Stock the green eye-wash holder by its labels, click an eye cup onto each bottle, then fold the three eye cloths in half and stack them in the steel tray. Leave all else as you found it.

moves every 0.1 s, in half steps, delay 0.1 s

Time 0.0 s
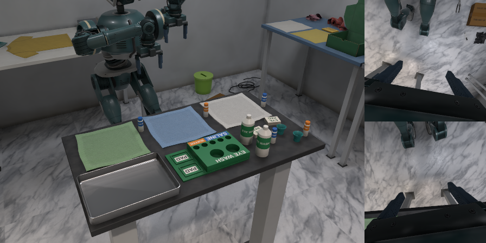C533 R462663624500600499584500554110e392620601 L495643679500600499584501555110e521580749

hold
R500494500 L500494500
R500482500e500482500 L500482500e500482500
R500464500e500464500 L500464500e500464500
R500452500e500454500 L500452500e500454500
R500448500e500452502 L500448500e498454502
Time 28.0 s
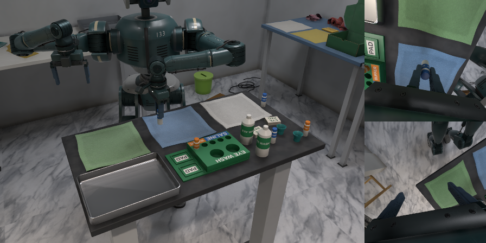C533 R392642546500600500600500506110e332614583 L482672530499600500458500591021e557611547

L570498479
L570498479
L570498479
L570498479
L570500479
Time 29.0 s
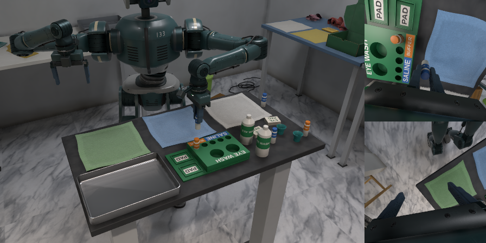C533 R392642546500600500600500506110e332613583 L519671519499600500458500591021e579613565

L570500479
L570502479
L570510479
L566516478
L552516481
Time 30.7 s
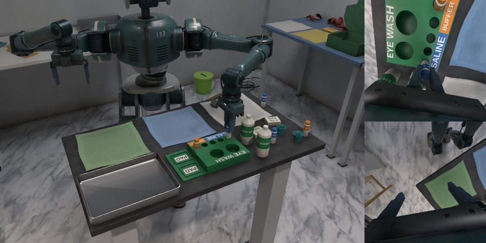C533 R392642546500600500600500506110e332613583 L547676510500600500458500591021e586616574

L500510500
L500510500
L500510500
L500508500
L500508500
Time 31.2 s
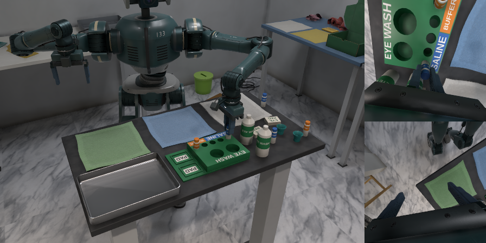C533 R392642546500600500600500506110e332613583 L547679510500600500458500591021e586617574

L500510500
L500510500
L500510500
L500510500
L500510500
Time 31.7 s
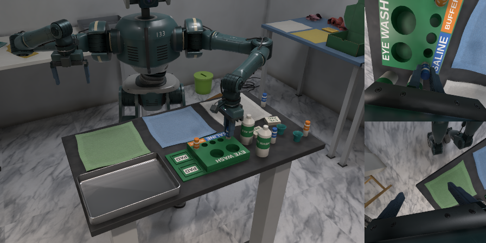C533 R392642546500600500600500506110e332613583 L547682510500600500458500591021e586618574

L500510500
L500510500
L500500500
hold
hold
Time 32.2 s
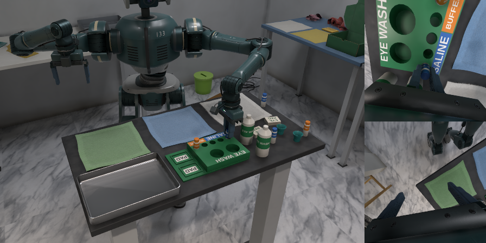C533 R392642546500600500600500506110e332613583 L547683510500600499458501591021e586619574

hold
hold
hold
L500500500500500500523
hold
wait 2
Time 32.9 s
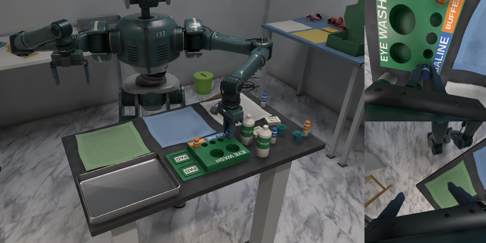C533 R392642546500600500600500506110e332613583 L547683510500600500458500591031e586619574

hold
hold
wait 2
L500484500
L500464500
L500444504
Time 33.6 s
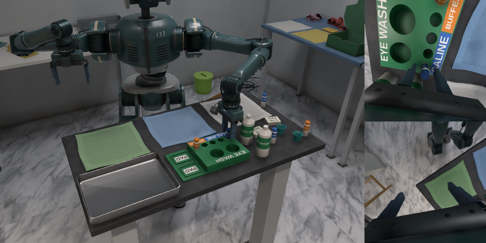C533 R392642546500600500600500506110e332613583 L547682510500600500458500591044e586618574

L499434512
L497446536
L496470561
L495488575
L497496577
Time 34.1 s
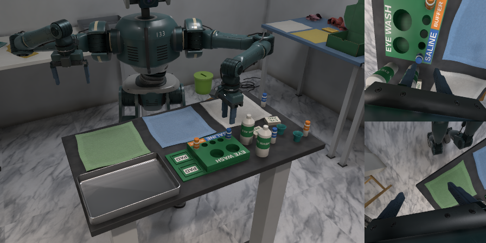C533 R392642546500600500600500506110e332613583 L547669518500600499458501591044e589615580

L505500576
L519502575
L535504569
L548504560
L554504555
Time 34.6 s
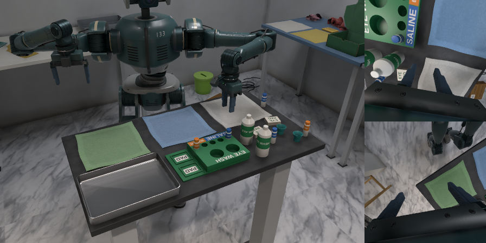C533 R392642546500600500600500506110e332613583 L550668538500600499458501591044e596617598

L555504555
L556504557
L555504555502500500500
L556504557
L556504557e488514580
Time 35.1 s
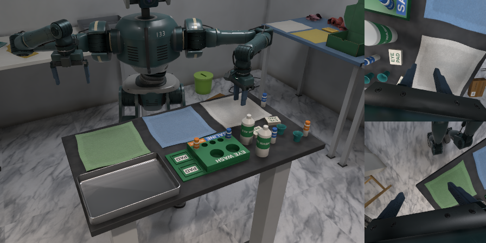C533 R392642546500600500600500506110e332613583 L565669553500600499458501591044e598619621

L556504557e484518580
L555504553e481516574
L555504555e477516573
L555504555
L555504555
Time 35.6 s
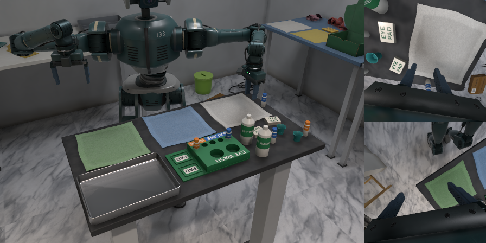C533 R392642546500600500600500506110e332613583 L580670568500600500458501591044e593623642

L558502557
L555502555
L553504553e472510545
L544504544
L531502531
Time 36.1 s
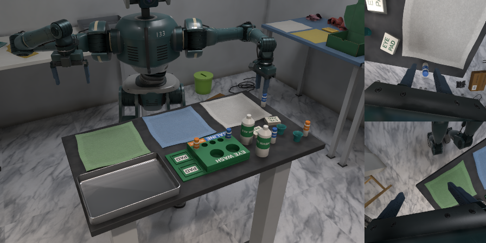C533 R392642546500600500600500506110e332613583 L596671583501600500458501591044e585626657

L518500516
hold
hold
hold
hold
L500510500500500502500
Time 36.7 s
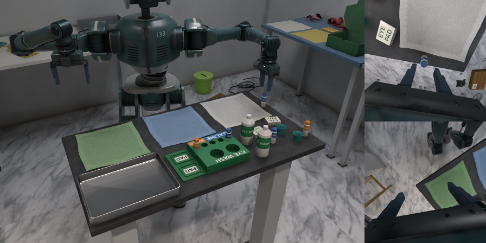C533 R392642546500600500600500506110e332613583 L600671588501600500458501591044e583626660

L500520498
L502530498
L502538498
L502540498e500508498
L502538498
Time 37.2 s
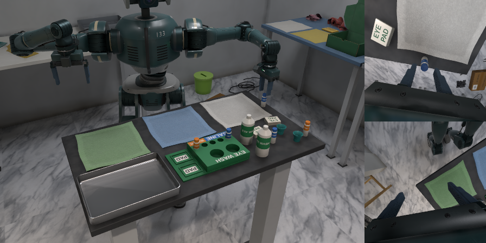C533 R392642546500600500600500506110e332613583 L600678587500600500458500591044e583626660

L502532498
L502524498
L500512498
L500504500
hold
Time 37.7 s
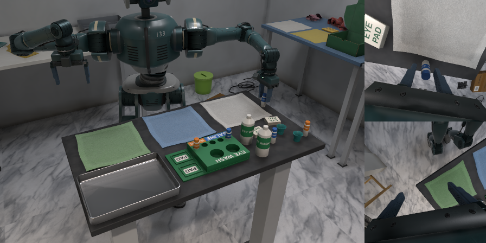C533 R392642546500600500600500506110e332613583 L601685587500600500458500591044e583626660

hold
L500500500500500502494
hold
L500500500500500500494
hold
L500500500500500500494
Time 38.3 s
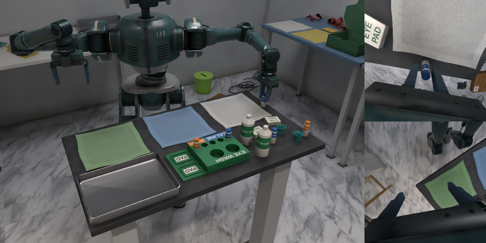C533 R392642546500600500600500506110e332613583 L601685587499600500458500591032e583626660

hold
L500500500500500500494
hold
L500500500500500500494
hold
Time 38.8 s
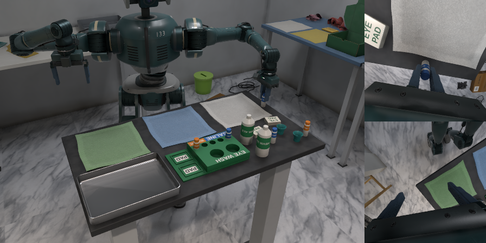C533 R392642546500600500600500506110e332613583 L601685587499600500458500591022e583626660

hold
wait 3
L500482500
L498464498
L491450493e504500496
L480446482e511500485
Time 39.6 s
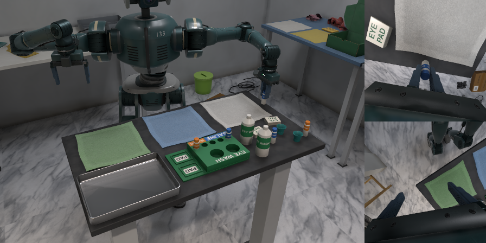C533 R392642546500600500600500506110e332613583 L600680587499600500458500591021e583626660

L465462465e519498470
L451484452e524496461
L447496447e528494453
L445498447500500500500e527494449
L445498447
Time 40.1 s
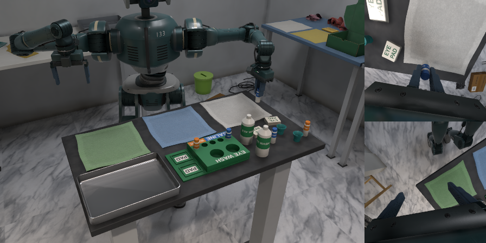C533 R392642546500600500600500506110e332613583 L589673576499600500458500591021e589625651

L445496447
L445498447
L445496447
L445496447
L445498447
